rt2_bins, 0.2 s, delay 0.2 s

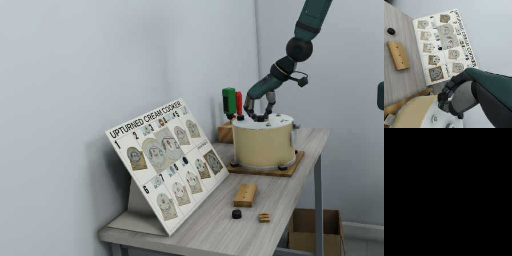R 334 -362 200, -16 -30 -94, 89 -46 0, 18, tips 15 31 124, 24 64 126, 6 63 125. Base. Camera 1092 635 499, -44 -86 -25, -87 48 -10

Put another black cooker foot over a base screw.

0 121 126 123 129 129 125 246 128 127 129 128 128 128 128 128 128 128 128 128
